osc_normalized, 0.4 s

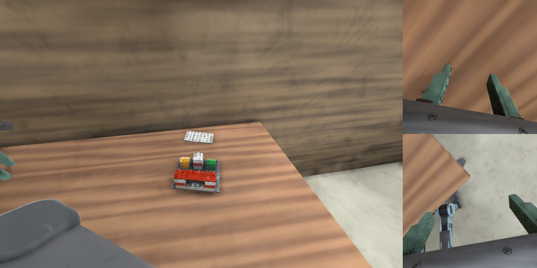R 362 -350 201, 1 0 -100, 0 -100 0, 110. L 243 724 59, 0 -2 -100, -53 -85 1, 53. Base. Head 21 42. Camera 221 30 459, 69 27 -67, 36 -93 0

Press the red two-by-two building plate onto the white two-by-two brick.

[0.000, 0.000, 0.000, 0.000, 0.000, 0.000, -1.00, -0.239, 0.499, -0.046, 0.004, 0.001, 0.160, 0.03, 0.000, 0.000, 0.000, 0.000, 0.000]
